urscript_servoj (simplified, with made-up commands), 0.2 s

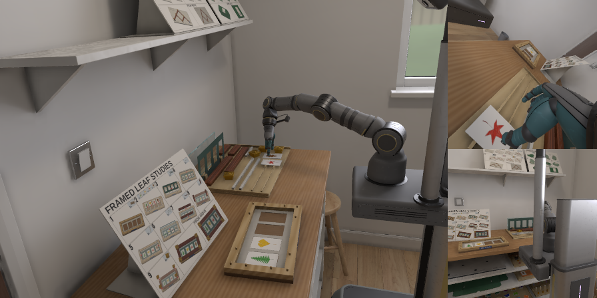R joints 14 64 -36 46 61 101 -129, 534 -151 84, 0 0 -100, 1 100 0, 44, tips 13 0 104, 13 78 105, 5 37 62. Torso joints 558. Base. Camera 199 1364 702, 32 -88 -36, -95 -32 -7
servoj([0.2373, 1.1095, -0.6200, 0.8047, 1.0635, 1.7693, -2.2454])
rq_move(114)
set_thumb([0.013, 0.000, 0.104])
set_index([0.013, 0.078, 0.105])
set_middle([0.005, 0.037, 0.062])
set_torso([0.558])
set_base([0.000, 0.000, 0.0000])

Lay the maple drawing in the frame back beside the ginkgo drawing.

servoj([0.3021, 1.1897, -0.6031, 0.7073, 1.0697, 1.7632, -2.2503])
set_base([0.000, 0.000, 0.0001])
